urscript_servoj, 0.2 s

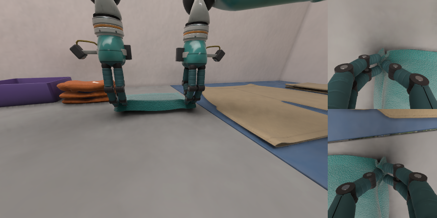R joints 109 47 -73 97 90 -89 -119, 510 -56 40, 0 0 -100, -98 -22 0, 0, tips 0 -8 146, 12 8 147, -12 8 147. L joints 118 65 -88 113 -83 78 86, 470 140 44, 0 0 -100, 97 23 0, 0, tips 0 7 145, 12 -10 146, -12 -8 147. Torso joints 379. Base. Head 3 23. Camera 187 5 138, 92 5 -39, 5 -100 0
servoj([1.9053, 0.8212, -1.2792, 1.6872, 1.5700, -1.5508, -2.0758]) # right
rq_move(255) # right
set_thumb([0.000, -0.008, 0.146]) # right
set_index([0.012, 0.008, 0.147]) # right
set_middle([-0.012, 0.008, 0.147]) # right
servoj([2.0521, 1.1289, -1.5367, 1.9696, -1.4538, 1.3579, 1.5022]) # left
rq_move(255) # left
set_thumb([0.000, 0.007, 0.145]) # left
set_index([0.012, -0.010, 0.146]) # left
set_middle([-0.012, -0.008, 0.147]) # left
set_torso([0.379])
set_base([0.000, 0.000, 0.0000])
set_head([0.0509, 0.3990])

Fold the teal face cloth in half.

servoj([1.8948, 0.8600, -1.2774, 1.7952, 1.5756, -1.5477, -2.0075]) # right
set_thumb([0.000, 0.022, 0.127]) # right
set_index([0.012, -0.017, 0.134]) # right
set_middle([-0.012, -0.016, 0.134]) # right
servoj([2.0535, 1.1371, -1.5326, 2.0557, -1.4629, 1.3539, 1.5809]) # left
set_thumb([0.000, -0.020, 0.128]) # left
set_index([0.012, 0.013, 0.135]) # left
set_middle([-0.012, 0.015, 0.134]) # left
set_torso([0.380])
set_head([0.0525, 0.3984])
